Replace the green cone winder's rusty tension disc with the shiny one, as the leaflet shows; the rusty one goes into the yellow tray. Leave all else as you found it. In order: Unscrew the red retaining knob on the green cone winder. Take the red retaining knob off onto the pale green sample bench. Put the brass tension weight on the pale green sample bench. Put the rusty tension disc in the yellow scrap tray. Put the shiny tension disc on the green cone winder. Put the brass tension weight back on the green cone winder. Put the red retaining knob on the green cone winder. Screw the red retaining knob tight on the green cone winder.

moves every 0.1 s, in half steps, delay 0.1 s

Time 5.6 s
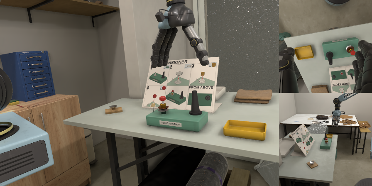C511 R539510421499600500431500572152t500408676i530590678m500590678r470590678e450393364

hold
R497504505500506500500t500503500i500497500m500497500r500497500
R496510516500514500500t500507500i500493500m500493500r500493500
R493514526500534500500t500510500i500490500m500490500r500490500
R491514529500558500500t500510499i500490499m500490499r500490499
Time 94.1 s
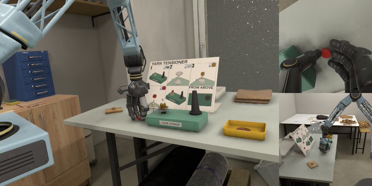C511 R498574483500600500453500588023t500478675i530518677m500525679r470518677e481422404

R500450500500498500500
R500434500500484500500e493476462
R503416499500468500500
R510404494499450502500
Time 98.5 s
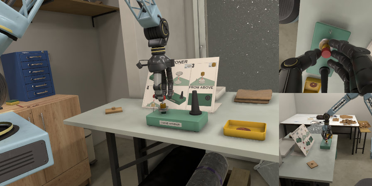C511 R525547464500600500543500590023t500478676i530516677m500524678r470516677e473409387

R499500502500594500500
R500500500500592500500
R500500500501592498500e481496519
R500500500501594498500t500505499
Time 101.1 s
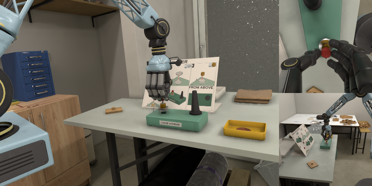C511 R526548465500600500437500422023t500477676i530516677m500524679r470516677e449408413

R498500499500486500500t500499500i500502500m500501500r500502500
R500500500500476500500t500499500i500503500r500503500
R500500500500458500500t500495499i500505500m500504499r500505500
R499500497500434500500t500492499i500509500m500506499r500509500
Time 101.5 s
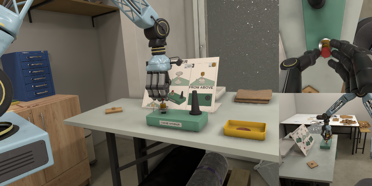C511 R526548465500600500447500415027t500475676i530518677m500525679r470518677e450408413

R499500497500416500500t500494500i500508501r500508501
R500500500500408500500t500497500i500506501m500502500r500506501
R500500500500408500500m500499500e527496471
R500500500500408500500
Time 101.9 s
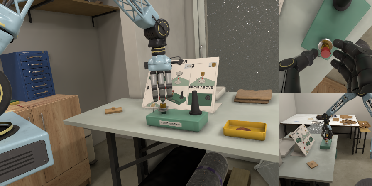C511 R525548464500600500512500401038t500469676i530527678m500530678r470527678e455407407

R501500498500408500500
R500500500500408500500
R498500499500408500500
R499500497500408500500
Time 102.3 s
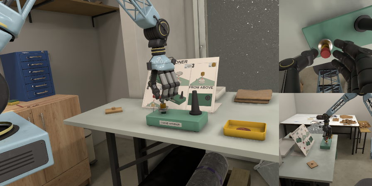C511 R525548464500600500567500426037t500469676i530528678m500529678r470528678e459407403

R500500500500410500500
R500500500500410500500
R500500500500408500500e529502472
R501500498500408500500
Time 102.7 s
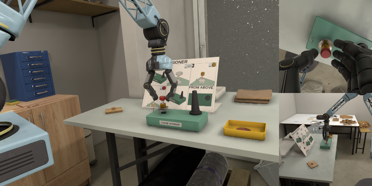C511 R525548464500600500600500495036t500469676i530528678m500529678r470528678e465407396

R501500498500408500500
R500500500500408500500
R500500500498410499500
R501502498498410499500
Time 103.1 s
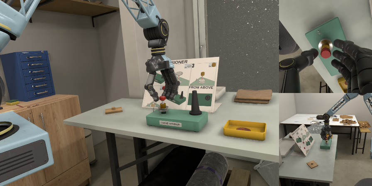C511 R525548464501600500580499561036t500469676i530528678m500529678r470528678e470408391

R500502500499408502500
R500500500499408502500
R501500498500408500500e532510470
R500500500500408500500
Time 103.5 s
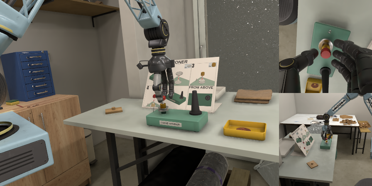C511 R525548464500600500522500598036t500469676i530528678m500529678r470528678e476409386

R500500500500408500500
R500502500500406500500
R500502500500406500500
R500500500500404500500
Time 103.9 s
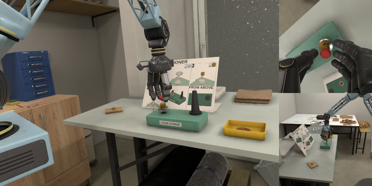C511 R525548464500600500452500588036t500469676i530528678m500529678r470528678e483412380

R500502500498408499500
R500500500498420499500e532520474
R500500500500440500500
R503500499500470500500
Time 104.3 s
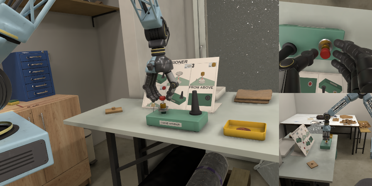C511 R525548464500600500409500541036t500469676i530528678m500529678r470528678e489416374

R500500500500492500500
hold
hold
Rt500502500i500498500m500498500r500498500
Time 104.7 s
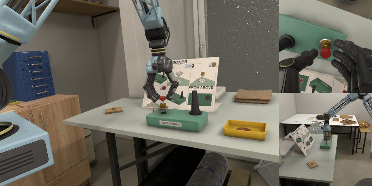C511 R526548464500600500406500534036t500469676i530528678m500529678r470528678e489416374

R497500501500504500500t500506500i500495500m500495500r500495500
R500500500500508500500t500505500m500492500
R500500500500510500500t500505500i500495500m500496500r500495500
R500500500500518500500t500505500i500495500m500496500r500495500
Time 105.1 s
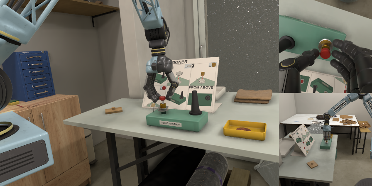C511 R526548464500600500407500538027t500474676i530524678m500524678r470524678e489416374

R500500500500532500500t500505500i500495500m500501500r500495500
R500500500500560500500t500504499i500499500m500498500r500499500
R500500500502584501500t500507497i500498499m500495499r500498499
R498500499502594501500t500511495i500497498m500492497r500497498
